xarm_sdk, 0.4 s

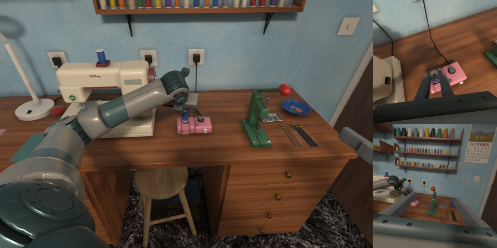R 583 -18 324, 61 79 -7, 79 -62 -5, 128. L 652 537 89, 53 31 -79, 51 -86 0, 25. Camera 120 59 573, 59 53 -61, 66 -75 0
right.set_servo_cartesian([583.4, -17.8, 324.3, -143.5, -84.8, 15.6])
right.set_gripper_position(850)
left.set_servo_cartesian([652.0, 537.3, 89.3, 179.9, -38.0, 30.5])
left.set_gripper_position(163)

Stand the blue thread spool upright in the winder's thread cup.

right.set_servo_cartesian([583.1, -17.8, 324.5, -143.1, -84.9, 15.1])
left.set_servo_cartesian([652.9, 538.2, 74.8, 179.9, -38.0, 30.5])
left.set_gripper_position(2)
